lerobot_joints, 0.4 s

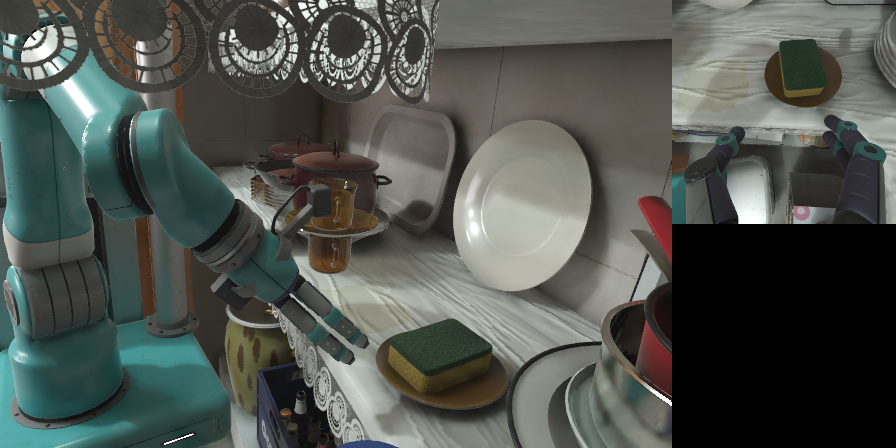R joints -13 3 111 30 70 -24, 371 226 72, 8 69 -72, 99 -11 0, 80, tips 0 -48 122, 10 47 123, -10 47 123. Torso joints 329. Camera 717 7 307, -80 51 -31, 52 85 5
{"j1.pos": -13.1, "j2.pos": 2.8, "j3.pos": 111.0, "j4.pos": 30.2, "j5.pos": 70.4, "j6.pos": -24.0, "grip.pos": 75, "thumb_x.pos": 0.0, "thumb_y.pos": -47.6, "thumb_z.pos": 122.2, "index_x.pos": 9.7, "index_y.pos": 46.6, "index_z.pos": 123.0, "middle_x.pos": -9.7, "middle_y.pos": 46.8, "middle_z.pos": 123.1, "t1.pos": 329.1}

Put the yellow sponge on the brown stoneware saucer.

{"j1.pos": -11.0, "j2.pos": 0.3, "j3.pos": 113.5, "j4.pos": 29.3, "j5.pos": 71.5, "j6.pos": -24.7, "grip.pos": 75, "thumb_x.pos": 0.0, "thumb_y.pos": -47.9, "thumb_z.pos": 121.7, "index_x.pos": 9.7, "index_y.pos": 46.5, "index_z.pos": 123.0, "middle_x.pos": -9.7, "middle_y.pos": 46.4, "middle_z.pos": 123.1, "t1.pos": 329.0}
